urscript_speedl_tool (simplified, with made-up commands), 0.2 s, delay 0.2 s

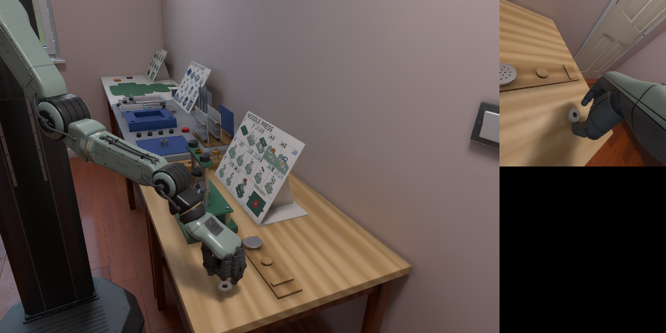R -50 588 680, -1 100 0, 89 1 -46, 27, tips 19 24 149, 19 88 150, 8 53 90, -14 48 80. Base. Camera 1397, 1 40 91, 100 -3 0

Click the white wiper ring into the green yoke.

speedl(in_tool([0.002, 0.002, 0.004, 0.00, 0.00, 0.00]), a=5)
rq_move(195)
set_thumb([0.000, 0.000, 0.000])
set_index([0.000, 0.000, 0.000])
set_middle([0.000, 0.000, 0.000])
set_ring([0.000, 0.000, 0.000])
set_base([0.000, 0.000, 0.00])
